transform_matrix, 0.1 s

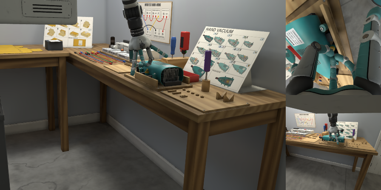R 583 270 936, 27 -2 -96, -26 96 -9, 6, tips 0 -11 133, 109 -35 133, 7 9 133, -7 9 133, -113 -37 129. Base. Camera -69 -916 1179, 46 84 -27, 88 -47 4
matrix: -0.927 -0.263 0.268 0.583 -0.278 0.961 -0.017 0.270 -0.253 -0.090 -0.963 0.936; gripper: 0.006; thumb: 0.000 -0.011 0.133; index: 0.109 -0.035 0.133; middle: 0.007 0.009 0.133; ring: -0.007 0.009 0.133; little: -0.113 -0.037 0.129
base: 0.000 0.000 0.000

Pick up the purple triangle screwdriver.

matrix: -0.927 -0.264 0.265 0.583 -0.279 0.960 -0.018 0.269 -0.250 -0.091 -0.964 0.956; index: 0.113 -0.037 0.129; middle: 0.006 0.009 0.133; ring: -0.006 0.009 0.133
